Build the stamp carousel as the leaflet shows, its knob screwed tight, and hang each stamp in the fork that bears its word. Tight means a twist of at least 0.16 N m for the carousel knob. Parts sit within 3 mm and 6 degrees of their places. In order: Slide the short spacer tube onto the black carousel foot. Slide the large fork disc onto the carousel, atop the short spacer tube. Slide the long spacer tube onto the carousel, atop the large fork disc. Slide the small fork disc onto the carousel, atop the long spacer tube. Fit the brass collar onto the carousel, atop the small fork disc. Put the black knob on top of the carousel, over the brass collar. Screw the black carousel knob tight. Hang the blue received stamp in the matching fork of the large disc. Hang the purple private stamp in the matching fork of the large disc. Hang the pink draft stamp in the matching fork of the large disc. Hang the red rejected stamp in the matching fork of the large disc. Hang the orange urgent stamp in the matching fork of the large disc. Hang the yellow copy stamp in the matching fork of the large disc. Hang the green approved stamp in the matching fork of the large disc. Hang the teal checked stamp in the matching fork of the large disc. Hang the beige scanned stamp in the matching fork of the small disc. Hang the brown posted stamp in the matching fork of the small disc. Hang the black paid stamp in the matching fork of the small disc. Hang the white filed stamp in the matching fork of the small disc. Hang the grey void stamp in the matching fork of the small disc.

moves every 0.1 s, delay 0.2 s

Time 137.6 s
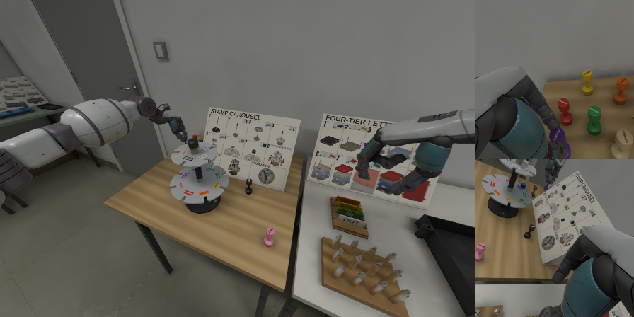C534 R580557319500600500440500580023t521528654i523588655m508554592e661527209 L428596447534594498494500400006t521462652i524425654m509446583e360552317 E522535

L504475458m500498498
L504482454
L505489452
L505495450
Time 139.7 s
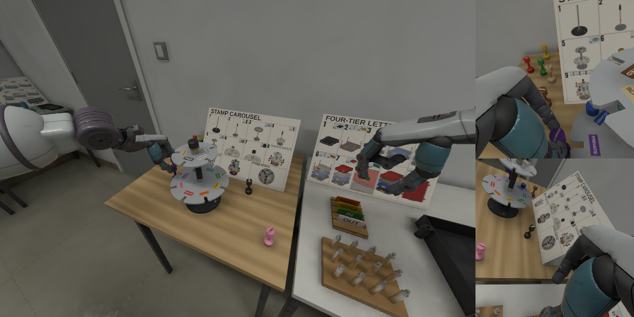C534 R580557319500600500440500580023t521528654i523588655m508554592e662527209 L439589374534594498494500400007t521462652i524425654m509444578e332529271 E522535

L509502495
L509502495
L509501496
L510501496
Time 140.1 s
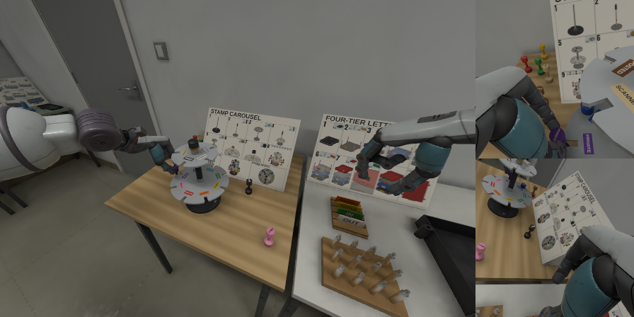C534 R580557319500600500440500580023t521528654i523588655m508554592e662527209 L441590372534594498494500400007t521462652i524425654m509444578e332530272 E522535

L509501496499500500500
L507501497
L504502499
L501503499t503481495i503519494
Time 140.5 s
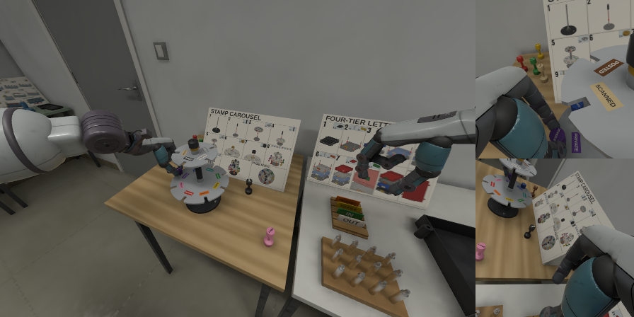C534 R580557319500600500440500580023t521528654i523588655m508554592e662527209 L445590370534594498494500400007t521462652i524425654m509444578e333531274 E522535

Lt501493498i501506498
L500500500t500501500i500499500
hold
Lt500501500
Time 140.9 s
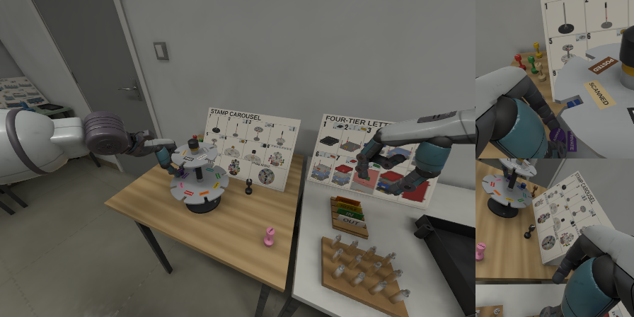C534 R580557319500600500440500580023t521528654i523588655m508554592e662527209 L446591370534594497494499400008t521462653i524424655m509444578e333531275 E522535

Li500500499
Lt500502500i499498500
Lt500504500i499496500
hold
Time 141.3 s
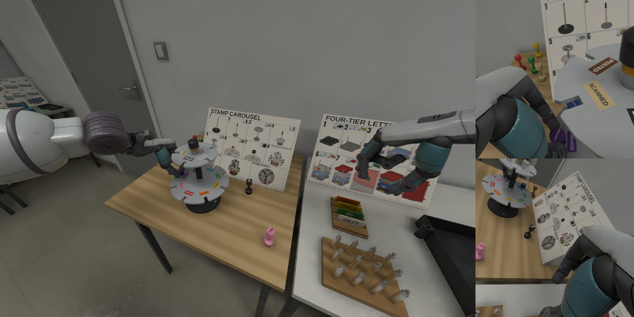C534 R580557319500600500440500580023t521528654i523588655m508554592e662527209 L447591370534594497494499400011t521464653i524422655m509444578e333531275 E522535

Lt501501500i500497500m500501506
Li500498500m500501507
Lm500500507
Lm500500503
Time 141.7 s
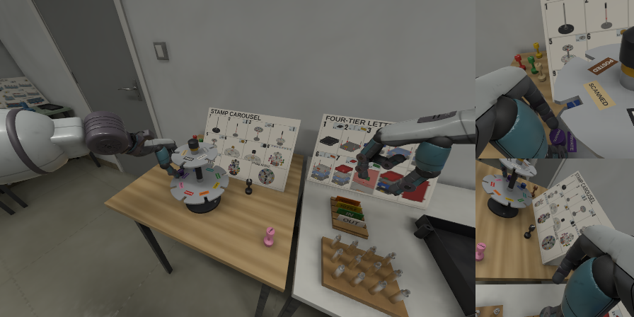C534 R580557319500600500440500580023t521528654i523588655m508554592e662527209 L447591370534594497494499400016t521468653i523418655m509444580e333531275 E522535

Lm500500503
Lm500500503
R499501500500499500500t500502500i500499500
R493504499500498499500 L498496500m499500503
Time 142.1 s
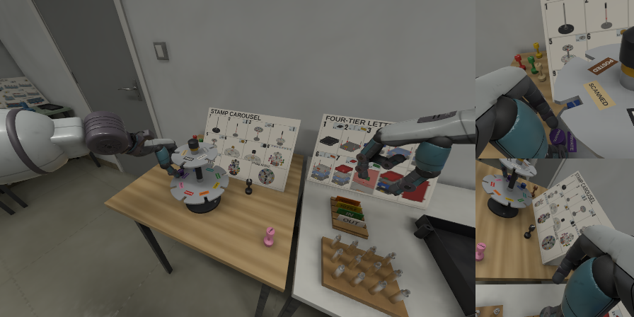C534 R580557319500600500440500580023t521528654i523588655m508554592e662527209 L447591370534594497494499400016t521467653i523417655m509445587e333531275 E522535

R485509499501497498500t501509498i501493499m500500498 L495491501
R475515499503496496500t500501500i500498500m500500501 L488485502500501501500m500500503
R467519499504495495500t500505499i500496499m500501500e497499518 L480480504500502501500
R460522498505494495500t499497501i499502501m500500501e496500522 L468479509501503502500m500500502
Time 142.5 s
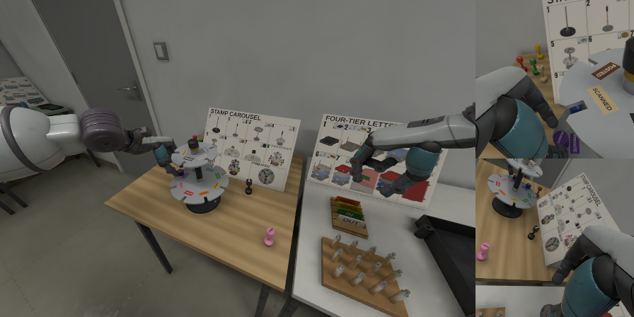C534 R576560319502600501437500578016t522533653i523584654m508554591e661528211 L445589370534594497494499400016t521467653i523417655m508445591e332531274 E522535

R458524497505493495500e495501525 L460479513501505503500
R457525497505492495500 L460475517501505505500
R457525498506492495500t500498500 L466471519501505507500
R458526498506493495500 L474467521501505509500
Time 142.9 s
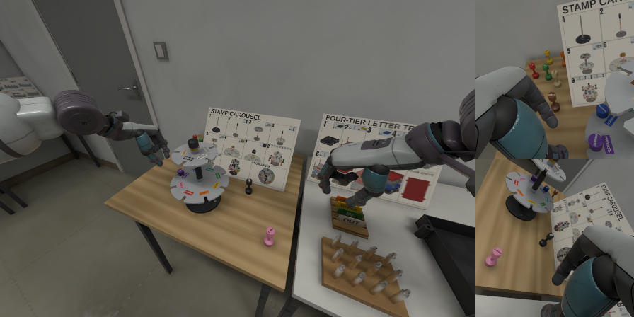C534 R559570318510599509430500572018t521531653i522586655m509554592e660528220 L430579375530595497488500401016t521467653i523417655m508445593e330527267 E522535

R458526498506493495500e488507536 L481463521501504510500e506509519
R459525497506493496500e486507537 L484467518501504509500e505511520
R460524497506493496500e486510536 L485475514501503507500
R465521497505493497500 L489482510501502505500
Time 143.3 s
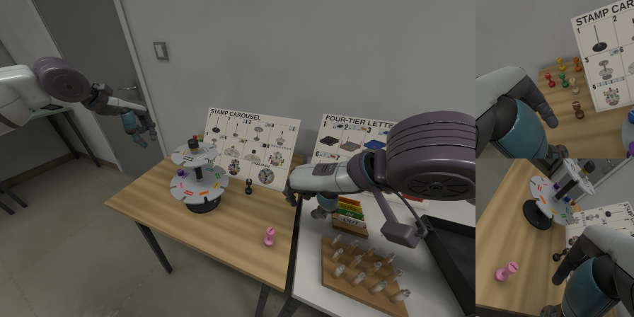C534 R541581318516597519423500564020t521530653i522586655m509554593e655530236 L419564383517598497482500402016t521467653i523417655m508445593e331528269 E522535

R472516498504495497500 L493488506501501504500
R481512498503497498500 L497495503
R488507499502498499500
R494503500501499500500
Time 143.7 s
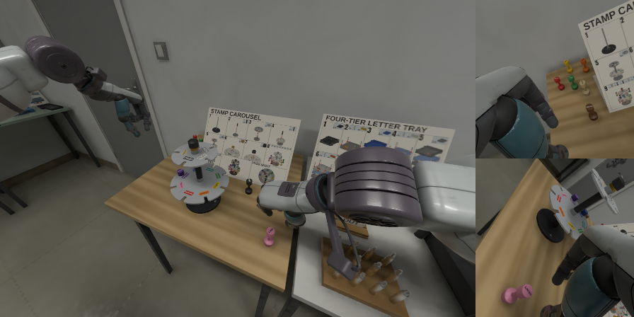C534 R527589317519594527418501557020t521530653i522586655m509554593e648535251 L414557387510599498479500402016t521467653i523417655m508445593e333530274 E522535

R498501500
hold
hold
R500506499500499500500
R500512498
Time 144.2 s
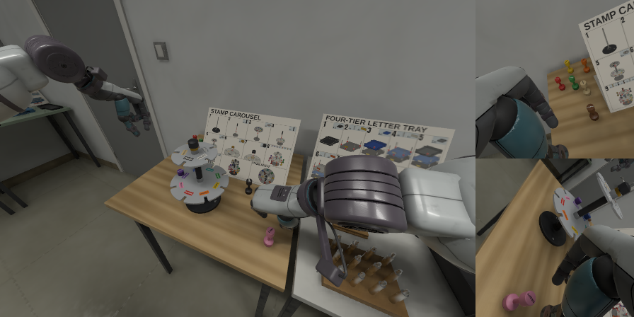C534 R525590317519594528417500556020t521530653i522586655m509554593e646537254 L414557388510599498479500402016t521467653i523417655m508445593e333530275 E522535

R500517498e501509499
R500520498501499500500e501511498
R500521499 L500499500
R500519499t500503500i500497500
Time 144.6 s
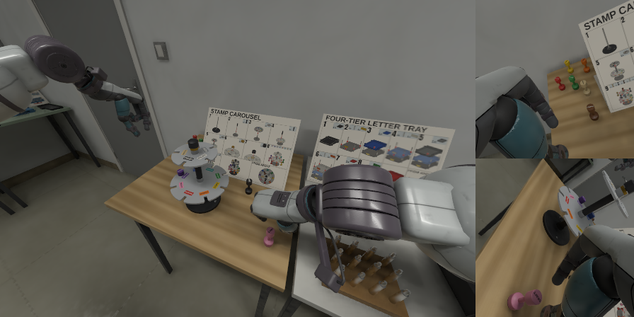C534 R525595316519594528417500555020t521530653i522586655m509554593e646539254 L414557387510599498479500402016t521467653i523417655m508445593e333530275 E522535

R500513500t500506500i501493500
R500507500t500509500
R500503500t500505500i501493500
Rt500504500i500494500
